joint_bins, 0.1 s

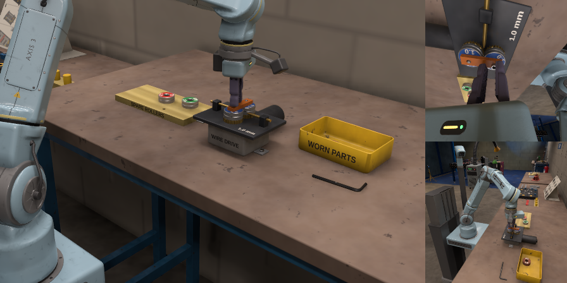R joints -25 26 -70 98 -1 88 171, 466 -192 108, 1 -1 -100, -92 -40 0, 15. Torso joints 458. Camera -308 -804 478, 68 59 -43, 66 -75 2

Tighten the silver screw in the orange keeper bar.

128 128 128 128 128 128 128 105 128
